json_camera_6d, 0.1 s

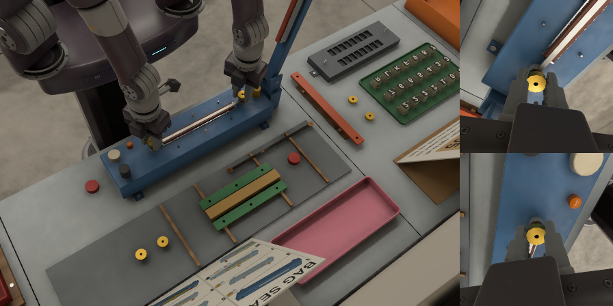R -189 -30 1035, -5 51 86, -87 -44 21, 23. L 33 -155 1121, -5 51 86, -88 -44 20, 23. Base. Camera 973, 5 -51 -86
{"right": {"position": [-0.189, -0.030, 1.035], "rotation": [-0.483, 0.742, -0.465, -0.874, -0.439, 0.207], "gripper": 0.023}, "left": {"position": [0.033, -0.155, 1.121], "rotation": [-0.481, 0.743, -0.465, -0.875, -0.438, 0.205], "gripper": 0.023}, "base": [0.000, 0.000, 0.000]}

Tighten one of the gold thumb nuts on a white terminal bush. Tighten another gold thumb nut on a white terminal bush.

{"right": {"position": [-0.189, -0.029, 1.035], "rotation": [-0.068, 0.857, -0.510, -0.996, -0.086, -0.011], "gripper": 0.034}, "left": {"position": [0.033, -0.155, 1.121], "rotation": [-0.074, 0.857, -0.510, -0.996, -0.092, -0.009], "gripper": 0.034}, "base": [0.000, 0.000, 0.000]}
